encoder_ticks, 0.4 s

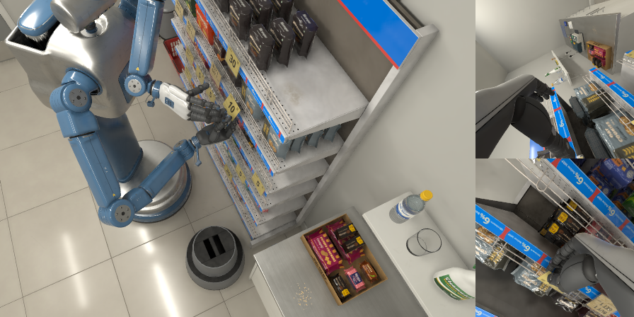R joints 40 39 -87 114 -93 -43 -50, 608 41 1215, 36 41 84, 59 60 -54, 0, tips 21 56 177, 34 75 178, 9 76 178, -14 61 79, -31 59 72. L joints 151 -9 -116 127 63 -89 62, 573 -77 1482, 73 65 -20, -67 74 -5, 136, tips 21 16 175, 30 -148 177, 6 -149 178, -18 -150 173, -40 -147 146. Torso joints 576. Camera 881 -805 2550, -12 44 -89, 94 33 4
2498,2496,1059,3345,995,1559,1480,0,21,56,177,34,75,178,9,76,178,-14,61,79,-31,59,72,3771,1947,733,3494,2770,1031,2749,136,21,16,175,30,-148,177,6,-149,178,-18,-150,173,-40,-147,146,576

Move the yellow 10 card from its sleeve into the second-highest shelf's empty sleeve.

2493,2497,1062,3350,1005,1560,1467,5,21,52,176,33,81,177,9,80,178,-14,61,79,-31,59,72,3771,1947,733,3494,2770,1031,2749,136,21,16,175,30,-148,177,6,-149,178,-18,-150,173,-40,-147,146,576
